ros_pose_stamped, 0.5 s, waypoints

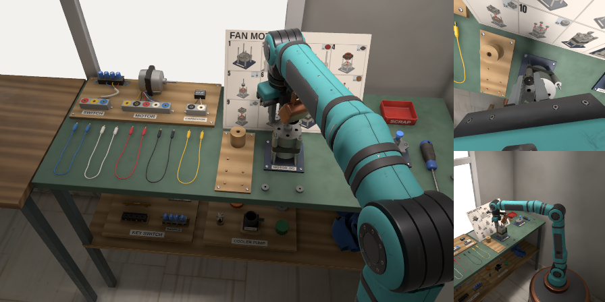R 546 424 131, 0 0 -100, 79 -61 0, 19. Camera -212 151 882, 58 33 -75, 49 -87 -1
pose: {position: {x: 0.5462, y: 0.4242, z: 0.1309}, orientation: {x: -0.897, y: -0.442, z: -0.001, w: 0.000}}
gripper: {position: 0.0191}

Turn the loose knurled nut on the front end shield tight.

pose: {position: {x: 0.5468, y: 0.4243, z: 0.1316}, orientation: {x: -0.763, y: -0.647, z: 0.000, w: 0.000}}
gripper: {position: 0.0341}
